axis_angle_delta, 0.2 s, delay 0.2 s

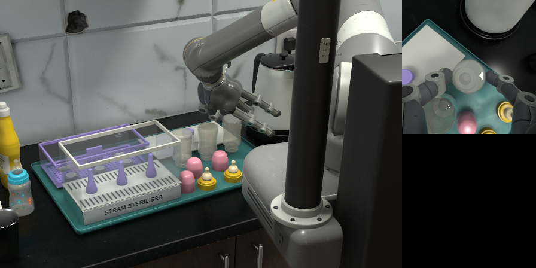R 752 -9 107, 41 -41 -81, -64 -77 7, 51, tips 0 -39 176, 30 120 161, 0 36 178, -30 120 161. Base. Camera -810 524 874, 86 -25 -44, -27 -96 1

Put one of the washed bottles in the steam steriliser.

position: -0.5 0.8 6.8; rotation: -0.06 0.56 0.83 0.7; gripper: 3.6; thumb: 0.0 0.2 -0.1; index: 0.0 -0.9 0.6; middle: 0.0 -0.5 -0.1; ring: 0.0 -0.9 0.6
base: 0.0 0.0 0.0
